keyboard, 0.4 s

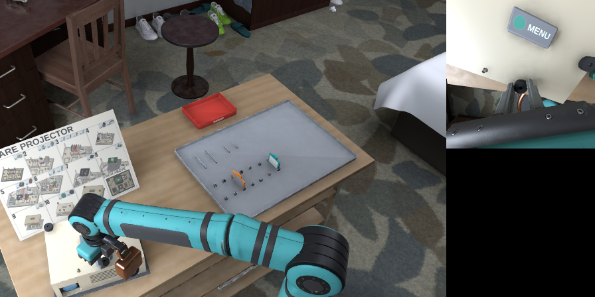R -275 1099 609, 0 100 0, 55 0 84, 25. Camera 1216, 4 72 70, 100 -6 0

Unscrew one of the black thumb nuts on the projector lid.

> e47 z15
